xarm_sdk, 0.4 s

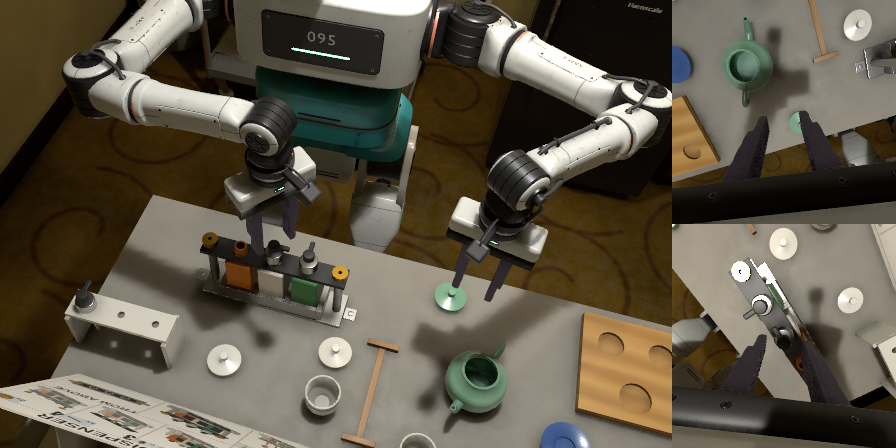R 430 -9 183, 0 0 -100, 72 -70 -1, 48. L 440 320 182, 0 0 -100, -24 -97 0, 42. Base. Camera 1049 179 1110, -58 -8 -81, -21 98 5
right.set_servo_cartesian([430.0, -9.3, 183.2, -179.7, 0.0, 45.9])
right.set_gripper_position(319)
left.set_servo_cartesian([440.0, 320.3, 182.0, 179.8, -0.1, -13.7])
left.set_gripper_position(282)
base.move(0.0, 0.0, 0.0)

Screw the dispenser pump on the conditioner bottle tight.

right.set_servo_cartesian([429.9, -9.1, 161.2, -179.9, -0.1, 62.5])
left.set_servo_cartesian([439.9, 320.2, 182.2, 179.8, 0.0, -13.7])
